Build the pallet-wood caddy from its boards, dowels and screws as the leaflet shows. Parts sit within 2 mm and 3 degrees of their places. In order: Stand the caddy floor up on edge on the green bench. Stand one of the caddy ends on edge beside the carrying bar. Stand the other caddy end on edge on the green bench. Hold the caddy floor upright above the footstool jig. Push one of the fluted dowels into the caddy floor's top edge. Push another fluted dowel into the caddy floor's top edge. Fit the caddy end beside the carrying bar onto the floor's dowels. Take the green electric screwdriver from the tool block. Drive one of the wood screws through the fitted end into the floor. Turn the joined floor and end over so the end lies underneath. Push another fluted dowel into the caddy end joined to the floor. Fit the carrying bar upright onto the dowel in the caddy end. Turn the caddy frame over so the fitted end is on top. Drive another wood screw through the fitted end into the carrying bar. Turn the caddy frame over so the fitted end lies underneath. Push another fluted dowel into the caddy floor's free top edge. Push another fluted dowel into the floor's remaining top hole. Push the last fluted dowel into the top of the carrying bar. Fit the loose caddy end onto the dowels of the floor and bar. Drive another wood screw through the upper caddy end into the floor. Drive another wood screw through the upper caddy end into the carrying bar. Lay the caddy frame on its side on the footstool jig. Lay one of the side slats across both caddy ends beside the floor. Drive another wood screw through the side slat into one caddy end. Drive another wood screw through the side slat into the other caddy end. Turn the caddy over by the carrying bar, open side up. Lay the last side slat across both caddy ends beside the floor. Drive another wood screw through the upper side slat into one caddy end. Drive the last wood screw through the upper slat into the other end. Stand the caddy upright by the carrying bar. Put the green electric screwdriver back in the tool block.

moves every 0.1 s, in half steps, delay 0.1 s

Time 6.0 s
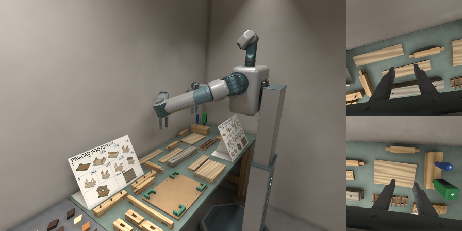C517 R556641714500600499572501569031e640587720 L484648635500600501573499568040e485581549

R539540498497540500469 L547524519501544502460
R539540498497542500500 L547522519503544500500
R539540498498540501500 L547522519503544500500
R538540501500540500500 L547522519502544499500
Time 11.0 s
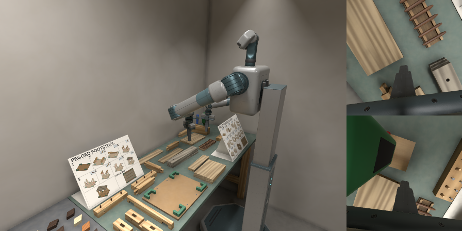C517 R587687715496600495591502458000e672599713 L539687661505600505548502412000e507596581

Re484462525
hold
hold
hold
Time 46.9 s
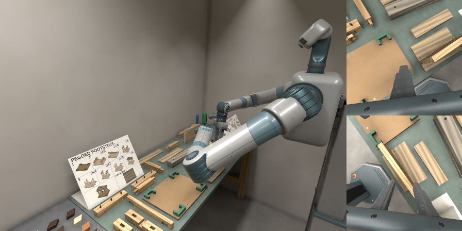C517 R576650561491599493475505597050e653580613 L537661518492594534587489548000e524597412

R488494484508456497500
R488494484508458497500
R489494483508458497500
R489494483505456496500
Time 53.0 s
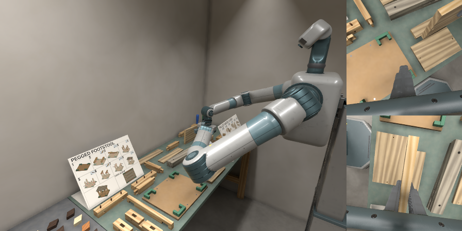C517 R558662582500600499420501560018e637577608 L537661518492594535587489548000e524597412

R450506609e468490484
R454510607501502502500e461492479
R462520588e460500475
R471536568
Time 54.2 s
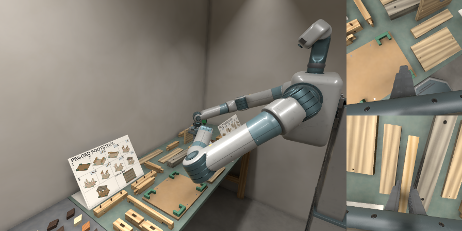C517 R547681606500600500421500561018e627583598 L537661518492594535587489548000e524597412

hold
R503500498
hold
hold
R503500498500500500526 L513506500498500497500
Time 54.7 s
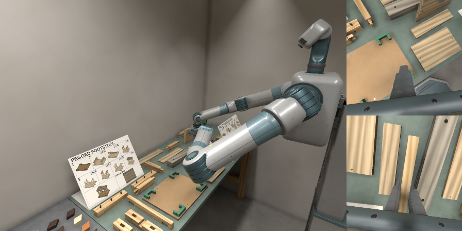C517 R547682606500600500421500561018e627584597 L537661518492594535587489548000e524597412

L527516502495500494500
L552534505490500487500
R503494500 L570548506487500483500
R503482500 L586560510483500478500
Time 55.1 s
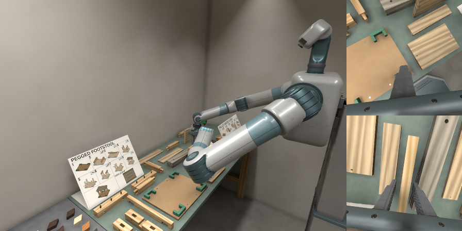C517 R547682606500600500421500561044e627584597 L542665519497595531586487549000e525599414

R503464500 L590564509482500476500
R503442498 L582566508483500478500
R505422496e508458527 L565566505487500483500
R509414493500502500500 L541562504491500489500
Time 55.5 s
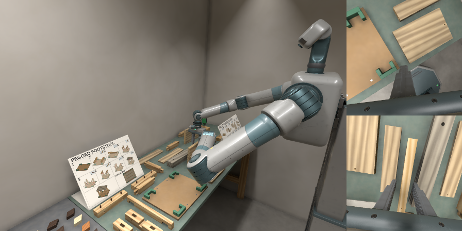C517 R547676606500600500421500561044e628582599 L557676521510597521584480551000e529606423

R521420484498504501500 L523558500
R541440465496508501500 L509546498
R562462447494514502500 L503532498
R581480432493518501500
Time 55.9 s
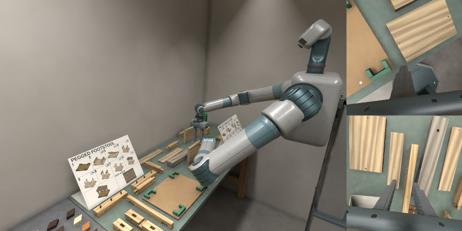C517 R551663602499600499422499563044e634575606 L560686521514597518583479551000e533611426

R595492427491520502500e578506536
R603498428490522500500
R607508430490522500500
R611522437489520499500
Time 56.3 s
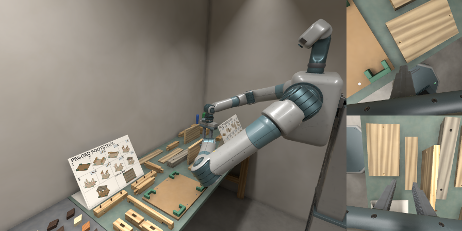C517 R570662589497600495432502573044e652576615 L560688521514597518583479551000e534611426

R610534443490520500460
R608548450491518502460
R601560457494518505468
R589568464495514504500
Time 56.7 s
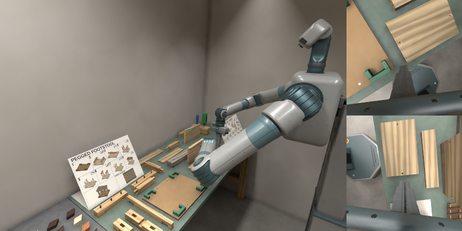C517 R588670580495599491441504580000e668582617 L560688521514597518583479551000e534611426

R575572472496512505500
R548570480e537530492
R527566489
R511552494500502500500
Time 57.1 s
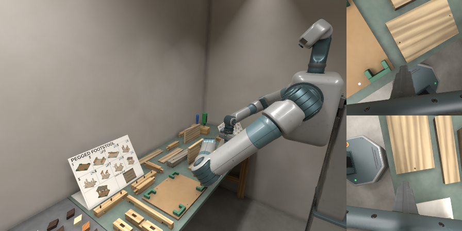C517 R598681577492599489445504583000e677586616 L560688521513597518583479551000e534611426

R503538498
R502520496
R500508497
hold
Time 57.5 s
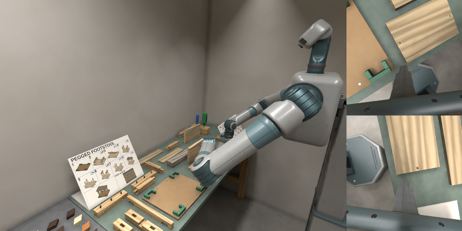C517 R598687577492599489446505584000e677590615 L560688521513597518583479551000e534612426

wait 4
R499496498
hold
hold
hold
R499506496 L500504500500502500500
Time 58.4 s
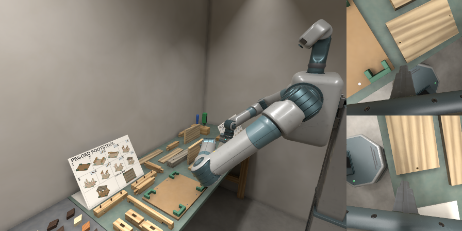C517 R598687577492599489446505584000e676590615 L560688521513597518583479551000e534612426

R498516494 L498512501
R495532491500502500500 L498524504500504500500
R494542492500504500500 L496532505e504504515
R497546492 L495536506
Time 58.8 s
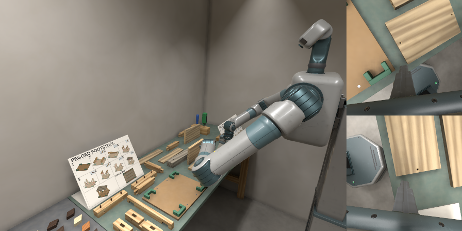C517 R597692576492599489446505584000e675592613 L560691522514597518584479550000e534612427

R498542494 L496536505500502500500
R496534495 L500536503
R498526494 L503532500
R497516492 L504524502
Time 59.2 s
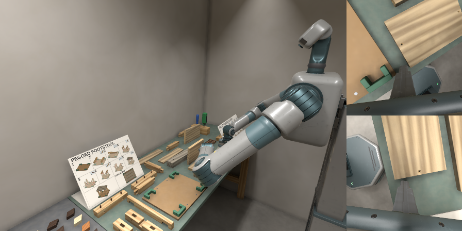C517 R596698575492599489447505585000e674595611 L559697523514597517585479549000e535613428

R498506494 L504516502
L504510502
R500498497 L504504502
R500498497
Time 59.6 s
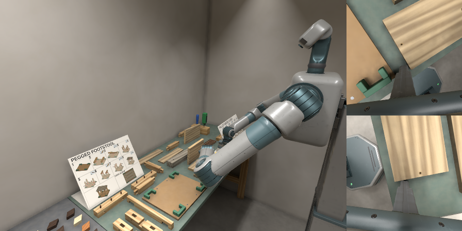C517 R596700574492599489447505585000e673597610 L560700523514597518585479549000e537615429

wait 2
R500498497
R498498494 L504498502
R495498491 L506498505
R493498488 L509498511
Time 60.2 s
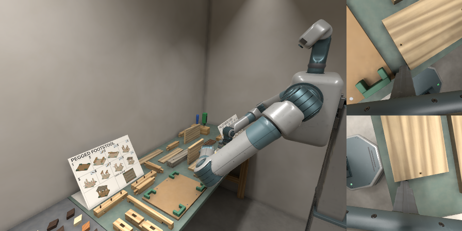C517 R596700574492599490447505585000e673597610 L560700524514597518585479549000e537615430

R492498486 L510498513
hold
R493496488 L509496508
R494490489 L509490508
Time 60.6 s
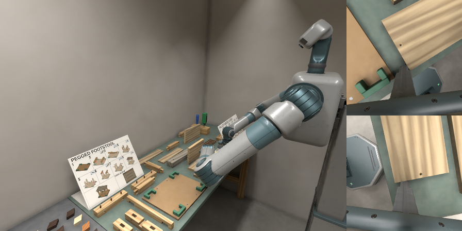C517 R596700574493599491447504585000e672597610 L560700524513598517585480550000e537615431

R493482488 L509482508
R493472488 L509472508
R493464488 L509464508
R493456488 L512454509
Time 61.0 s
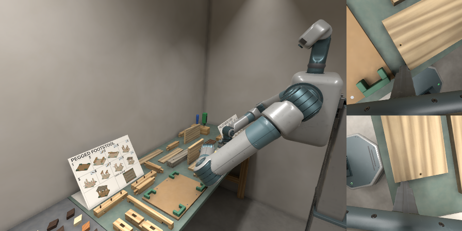C517 R596698574493599491447504585000e672596610 L560698524513598516585480550000e536614431

R493448488 L512446509
R493442488 L512440509
R493436488 L509436508
R493434488 L509434508
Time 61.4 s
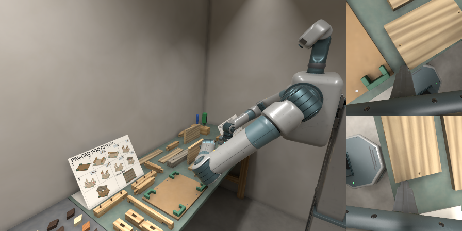C517 R596689574493599491447504585000e673592613 L560690524513598516585481550000e534612431

R493434488 L509432508
R491436489 L509436508
R490442490494500502500 L506440511502502496500
R482452496490500497500 L498452517498502491500
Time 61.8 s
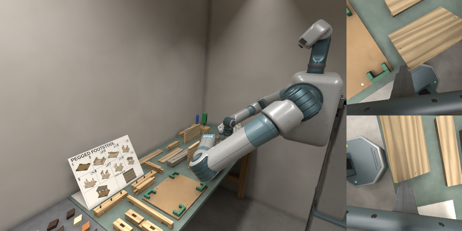C517 R596679574493599491447504585000e674588615 L560679524513598516584481550000e531608431

R474464505487500493500 L488464524495502486500
R466478511483500485500 L482476529490502480500
R461484515480500480500 L477482533486502475500
R459488516478500479500 L474486532485500474500
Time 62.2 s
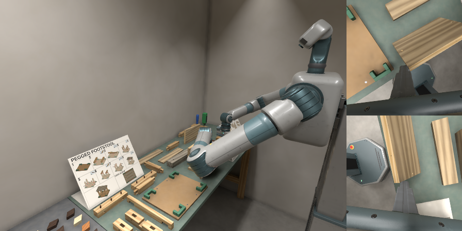C517 R592674577500599485448513584000e667585615 L557674527520597510583477551000e529604437

R457492516478500479500 L473490534486500475500
R457496516483500485500 L473496534490500480500
R458498515488500491500 L474500532495500486500
R463500511 L478504530
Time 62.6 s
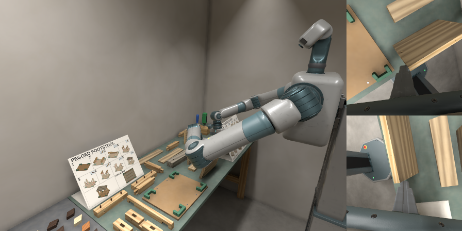C517 R587673581512596475450528582000e659584614 L552672531532595502580472553000e528602445

R468500507 L483506523500500497500
R477500500 L491506517
R484500495 L500506513
hold
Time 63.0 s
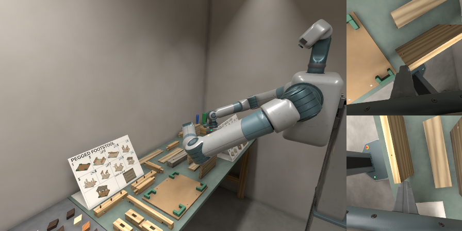C517 R582673585515595474451530582000e654584612 L547671535535594501579470554000e529600450

hold
R493498488 L510504503
hold
hold
hold
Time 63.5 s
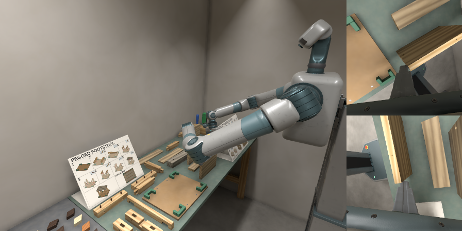C517 R582673585514595474451530582000e653584612 L546672535534594501579471554000e529600450

R495498491 L507502499
R497498492 L505502496
R502494499 L501498492
R505490504 L497492487
R511476507 L493480485
R512462509 L493462485
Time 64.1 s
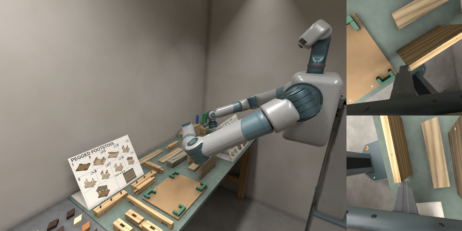C517 R582672585514595473451530582000e654584612 L546672535535594501579470553000e528600449

R509448508 L496448488
R506442505 L495444491
R504450502 L498450494
R503464500 L499464496
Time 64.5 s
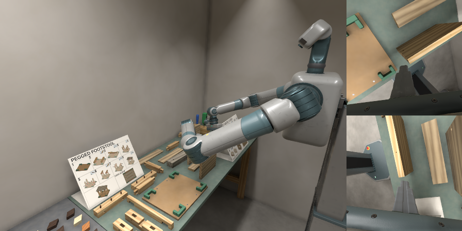C517 R583664587513595473451530582000e657580615 L545663533535594501579470553000e525597446

R503480500 L500480497
R502490499
L500496497
hold
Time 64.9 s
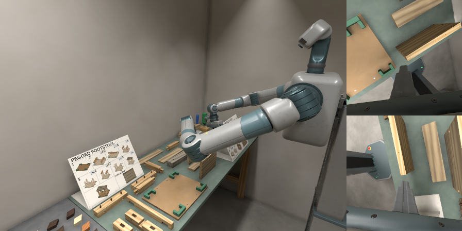C517 R584660588513595473451530582000e658579616 L545660532535594501579470553000e525596446

hold
hold
hold
hold
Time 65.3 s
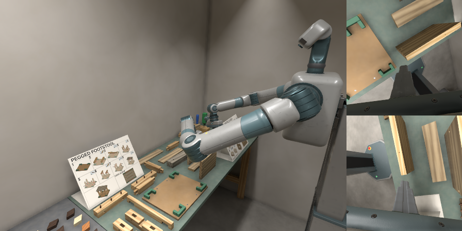C517 R584660587513595473451530582000e658579616 L545660532535594501579470553000e525596446

hold
hold
R502482499 L497492500
R502464499 L493482501
R500432503 L485470504
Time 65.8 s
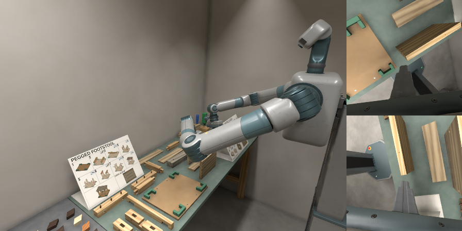C517 R584660587513595473451530582000e658578616 L544660532535594501579470553000e525596446

R500406503e497452515 L482462506
R500386503 L484462505
R501378504 L488470504
R502374503 L493482501
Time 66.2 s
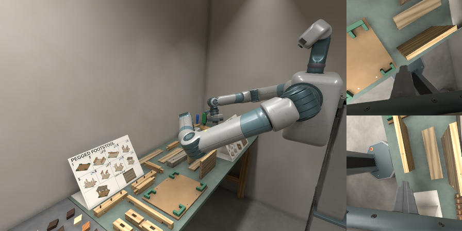C517 R583643588513595473451530582000e659569619 L541654534535594501579470553000e523592448

R502372503
R501372504
R500374503e489438509
R500374503e485436507
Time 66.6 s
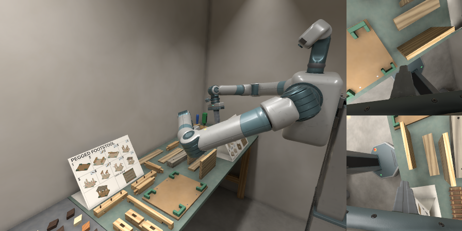C517 R583624589513595473451530582000e659561621 L540652534535594501579470553000e523592448

R500374503e484434505
R501378502e481436502
R501384502e486426501
R501406502e488430501
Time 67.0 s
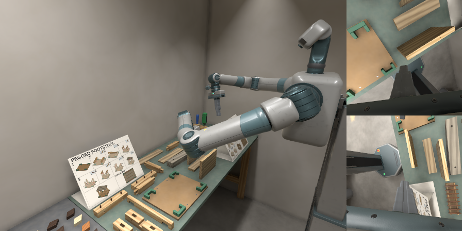C517 R583600590513595473451530582000e657547623 L540652534535594501579470553000e523591448

R501432502
R502464499
hold
R500494497
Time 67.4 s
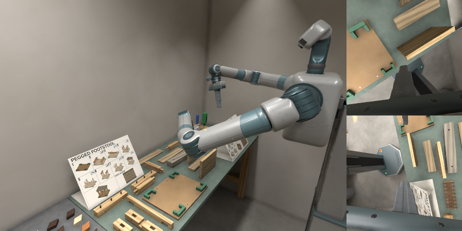C517 R583589591513595473451530582000e657540623 L540652534535594501579470553000e523592448

hold
hold
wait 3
R503500498
hold
